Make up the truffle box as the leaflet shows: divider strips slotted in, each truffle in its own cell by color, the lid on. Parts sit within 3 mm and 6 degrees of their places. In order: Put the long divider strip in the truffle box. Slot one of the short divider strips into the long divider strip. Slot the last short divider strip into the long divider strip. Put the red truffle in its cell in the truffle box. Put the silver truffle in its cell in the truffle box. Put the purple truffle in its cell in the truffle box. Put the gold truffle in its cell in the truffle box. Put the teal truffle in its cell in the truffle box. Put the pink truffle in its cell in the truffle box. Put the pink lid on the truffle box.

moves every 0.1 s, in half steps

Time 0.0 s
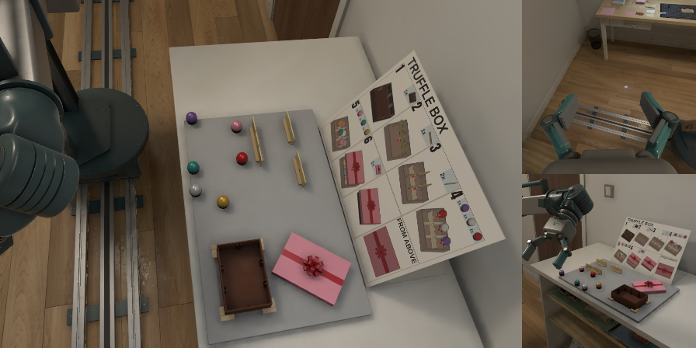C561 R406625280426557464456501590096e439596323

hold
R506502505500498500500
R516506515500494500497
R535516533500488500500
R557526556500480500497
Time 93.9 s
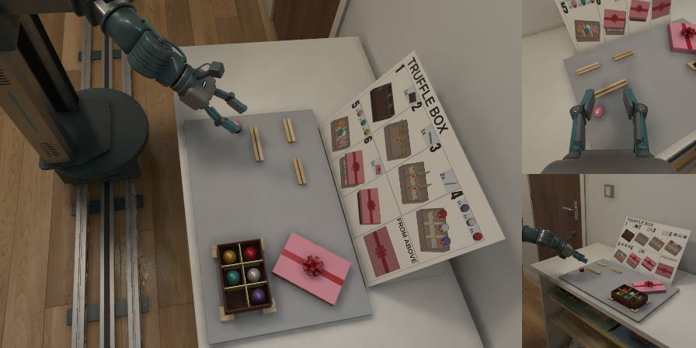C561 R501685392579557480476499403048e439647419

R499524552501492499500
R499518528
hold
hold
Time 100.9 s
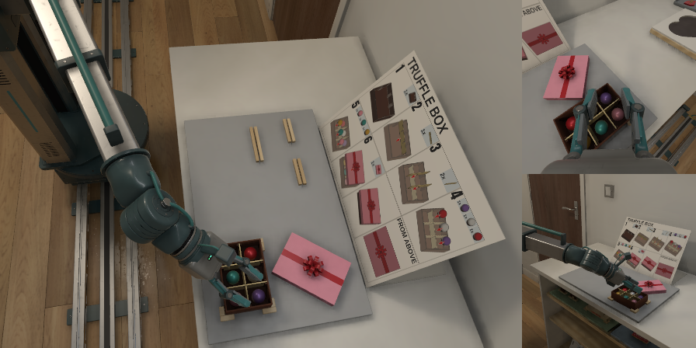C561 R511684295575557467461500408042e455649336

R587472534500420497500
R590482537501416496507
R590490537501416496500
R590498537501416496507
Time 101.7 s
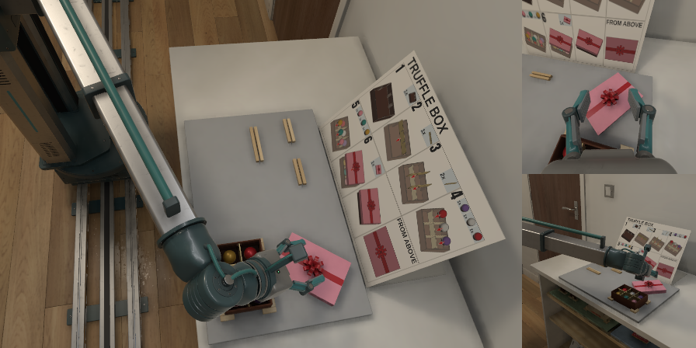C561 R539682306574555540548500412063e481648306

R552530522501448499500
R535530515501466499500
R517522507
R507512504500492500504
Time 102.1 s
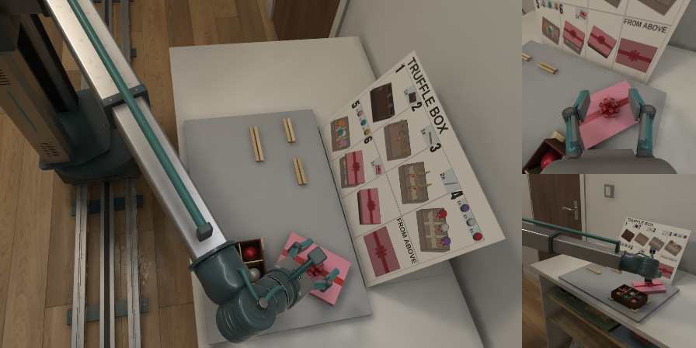C561 R544687308565554553563500423063e493653299

hold
hold
hold
R500500500500500500497
hold
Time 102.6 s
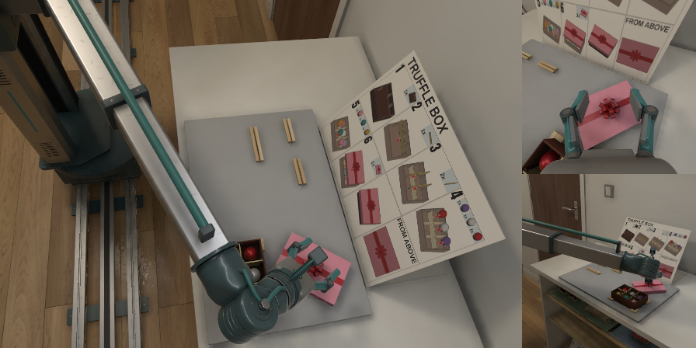C561 R544687309565554554564500423067e494653299

hold
hold
hold
R500508500
R499520499500500500494
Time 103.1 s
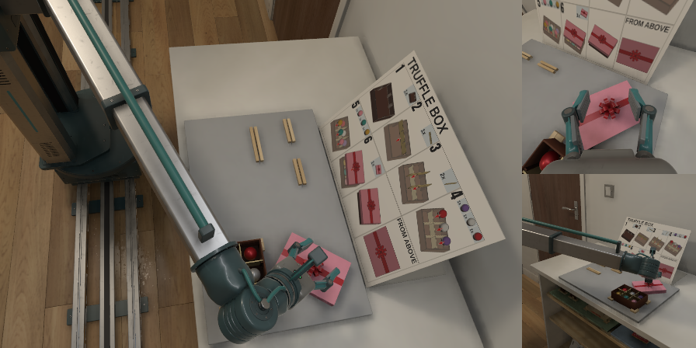C561 R544687309565554554564500423064e494653299

R499538499
R499550499500500500497
R497550500
R499540501
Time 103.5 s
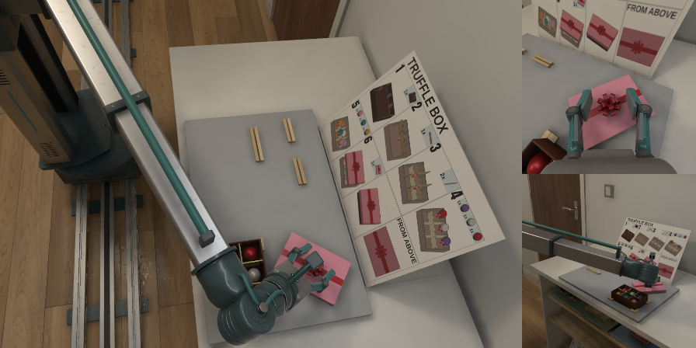C561 R544694308565554554564500423056e494660299

R500524500
hold
hold
R500502500500500500460
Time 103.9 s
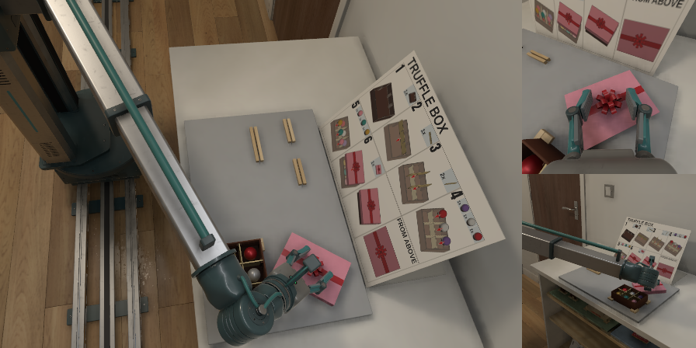C561 R544697308565554554564500423056e494662298

R500500500500500500460
R500500500500500500460
R500500500500500500460
R500500500500500500460
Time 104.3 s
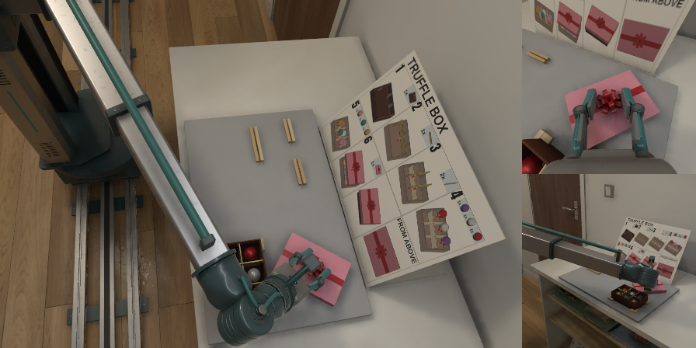C561 R544697308565554554564500423041e494662298

hold
hold
hold
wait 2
R500486500
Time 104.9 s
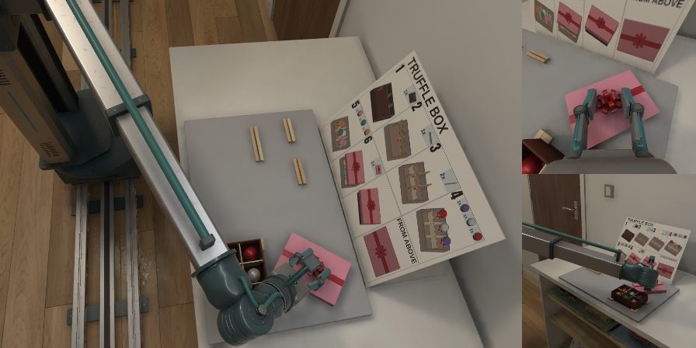C561 R544697308565554554564500423040e494662298

R497470500
R493440499500506500500
R480414498500514500500
R456402493500532500500
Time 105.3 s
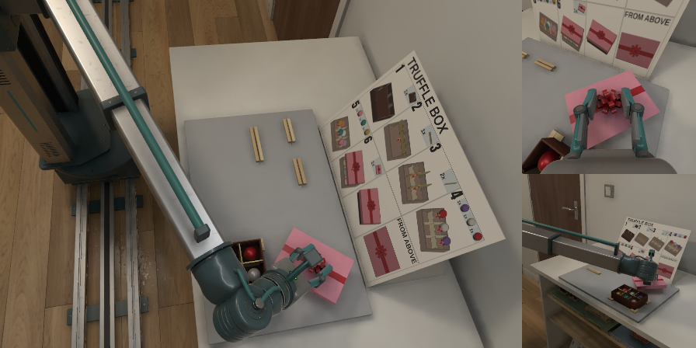C561 R543687308567554551561500421040e492655299

R429408490500552500500
R404432484500570500500
R390458485501580499500
R384482483500586497500
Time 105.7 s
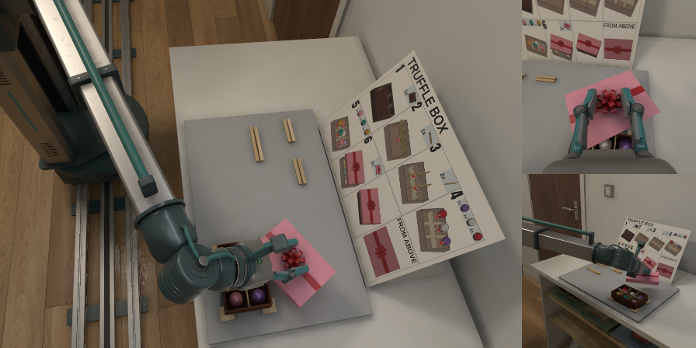C561 R528677306581554523528500404040e473644312

R383502481499586499500
R390524482499580499500
R404542484500568500500
R434550490500546500500
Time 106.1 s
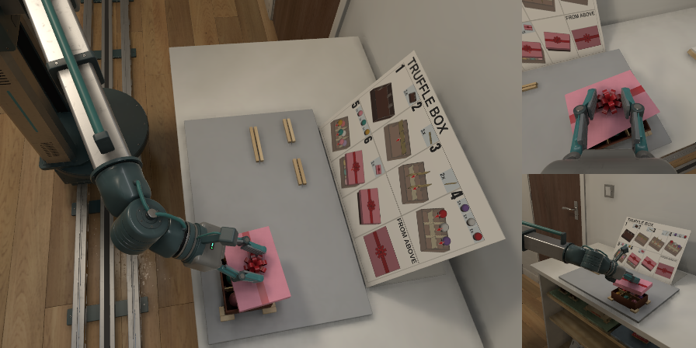C561 R511680304584553488486500401040e453646331

R464546495499526501500
R486532498
hold
hold
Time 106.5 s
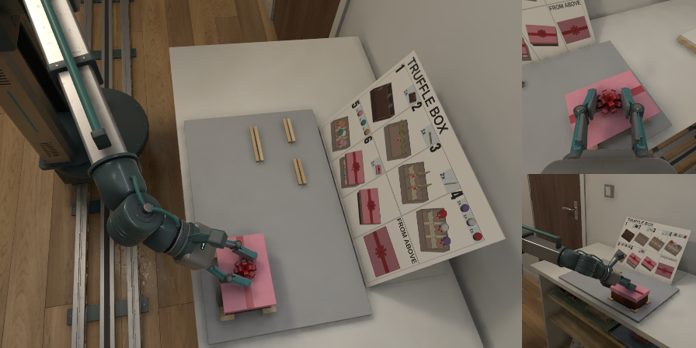C561 R508685303582554481478499402040e450651336

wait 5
R500502500
R500506500
R500510500
R500512500
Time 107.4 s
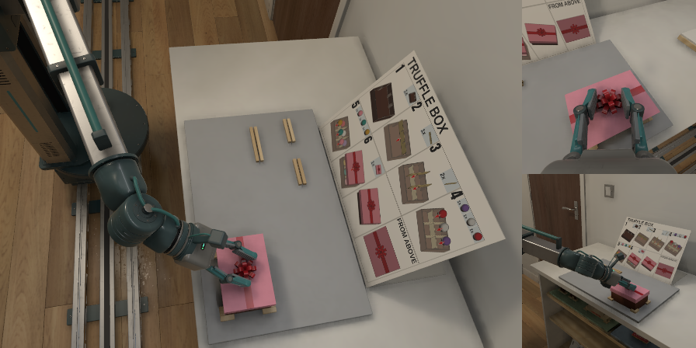C561 R508686303582554481478499402040e450652336

R500514500
R500514500
R500514500
R500514500
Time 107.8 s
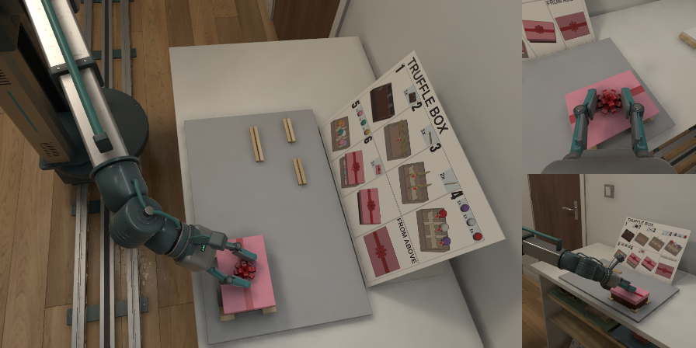C561 R508688303582554481478499402040e450654336

R500516500
R500516500
R500516500
R500512500
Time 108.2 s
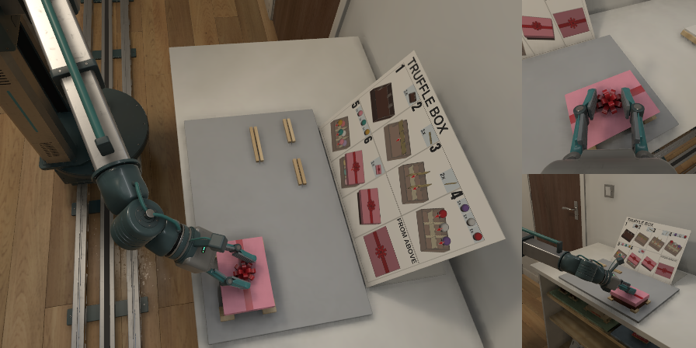C561 R508691303582554481478500402040e450656336

hold
R500500500
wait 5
R500500500500500500514
hold
hold
hold
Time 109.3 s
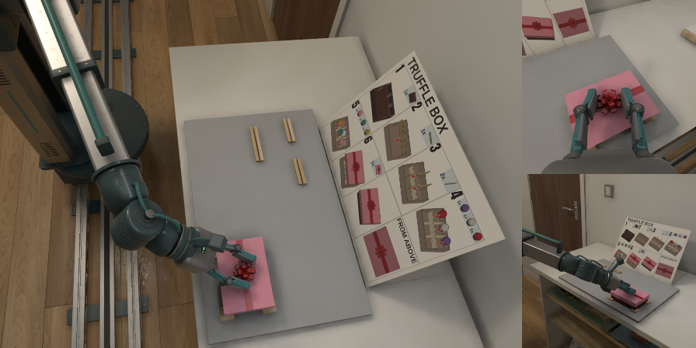C561 R508691303582554481478500402040e450656336

hold
hold
hold
hold
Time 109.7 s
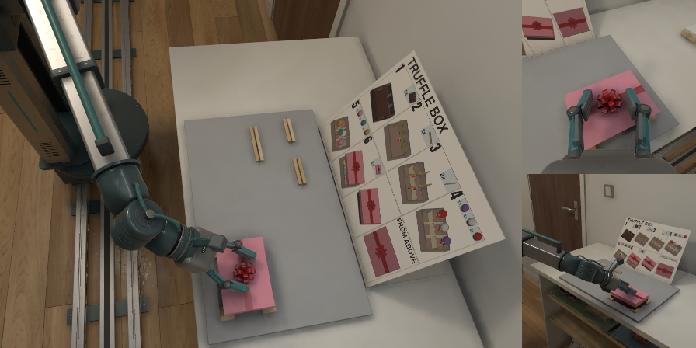C561 R508691303582554481478500402054e450656336

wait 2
R500486500
R499468501500500500505
R493436502
R486410504500500500520
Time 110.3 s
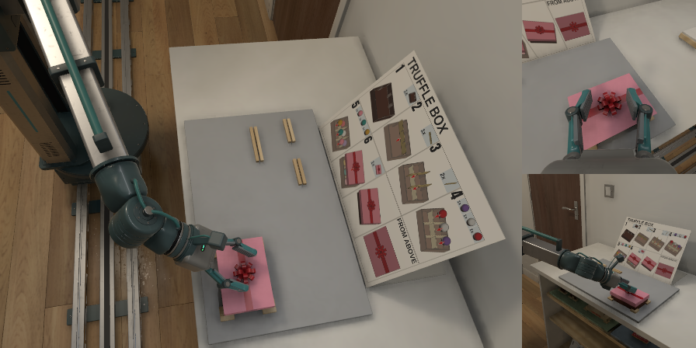C561 R508686303582554481478500402060e449652336

R473392506
R464392508500500500515
R464412508
R471440506
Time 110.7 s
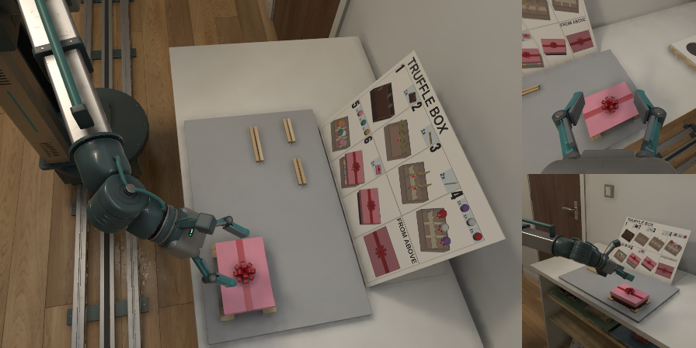C561 R503670304582554481478500402080e445638337

R483468504
hold
R497494500
hold
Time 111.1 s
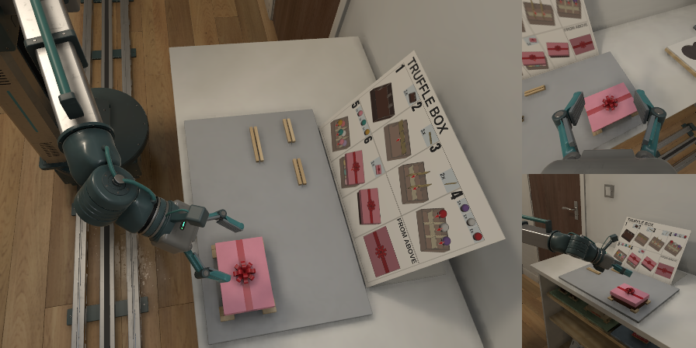C561 R501666305582554481478500402080e443634338

hold
hold
hold
hold
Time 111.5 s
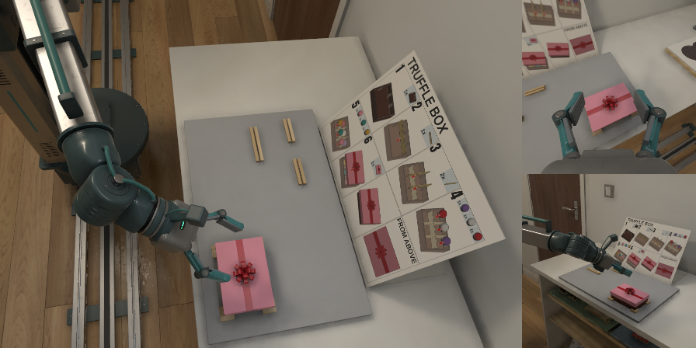C561 R501666305582554481478500402080e443634338

hold
hold
hold
hold
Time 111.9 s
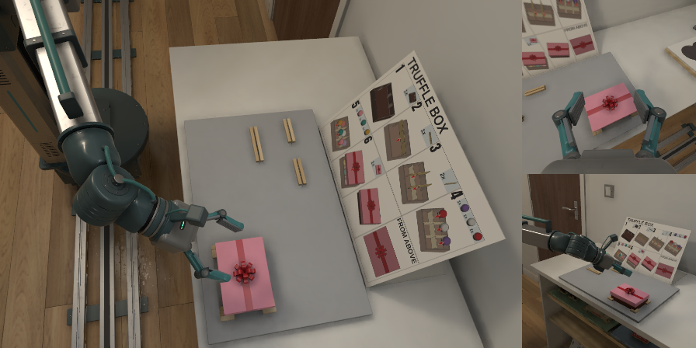C561 R501666305582554481478500402080e443634338

done
